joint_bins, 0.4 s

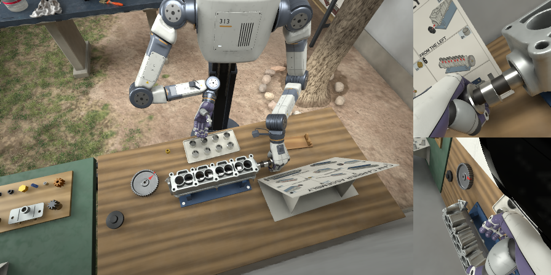R joints 35 33 -108 128 -39 -115 -114, 368 -124 170, 98 15 11, 18 -56 -81, 64, tips 15 7 124, 21 86 125, 4 86 125, -12 87 122, -28 89 109. L joints 2 23 -28 110 -10 -66 55, 506 179 46, 16 -7 -98, -95 -26 -14, 0, tips 17 -43 120, 20 -54 122, 5 -35 107, -9 -30 74, -19 -33 68. Torso joints 825. Base. Camera 845 -139 950, -49 3 -87, 4 100 1

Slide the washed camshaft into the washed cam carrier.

128 128 128 128 128 128 128 168 128 128 128 128 128 128 128 128 128 128 128 128 128 128 128 121 135 133 133 129 128 136 0 128 128 128 128 128 128 128 128 128 128 128 128 128 128 128 129 127 130 118
